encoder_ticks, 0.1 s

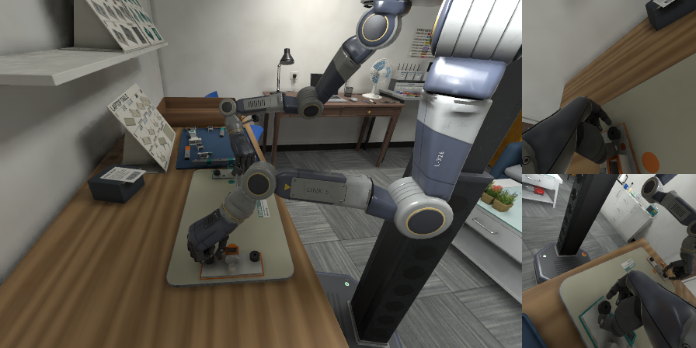R joints 29 39 -45 48 57 -100 -125, 447 -202 839, 0 0 -100, -61 79 0, 18, tips 14 24 124, 15 70 126, 6 43 74, -10 40 66, -21 40 59. L joints 56 1 -59 90 -15 -56 28, 475 221 841, 0 -1 -100, -94 -35 1, 17, tips 15 -24 124, 15 -70 125, 6 -43 74, -10 -40 66, -21 -39 59. Torso joints 709. Base. Camera 339 600 1298, 5 -86 -51, -99 -9 5
2377,2492,1537,2593,2697,908,629,18,14,24,124,15,70,126,6,43,74,-10,40,66,-21,40,59,2689,2054,1375,3068,1873,1407,2371,17,15,-24,124,15,-70,125,6,-43,74,-10,-40,66,-21,-39,59,709,0,0,2048

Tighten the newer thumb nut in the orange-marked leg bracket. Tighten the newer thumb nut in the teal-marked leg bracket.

2323,2534,1505,2521,2694,884,502,18,15,24,124,15,71,125,6,43,74,-10,40,66,-21,39,60,2585,2124,1342,3017,1761,1281,2731,18,15,-24,124,15,-69,126,6,-43,74,-10,-40,66,-21,-39,59,709,0,0,2048
